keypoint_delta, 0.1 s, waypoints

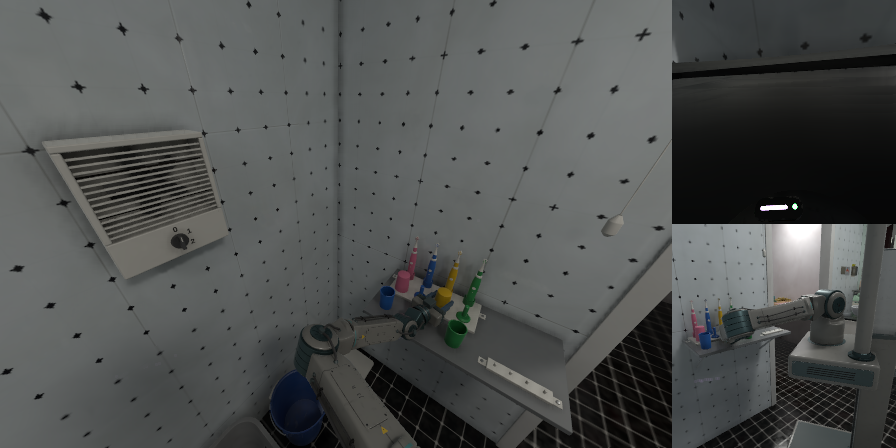R 416 676 622, 83 1 55, -55 1 83, 53. Base. Camera 735, 0 48 87, 100 0 0

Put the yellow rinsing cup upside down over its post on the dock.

R500500500498500505503500497 B500500500
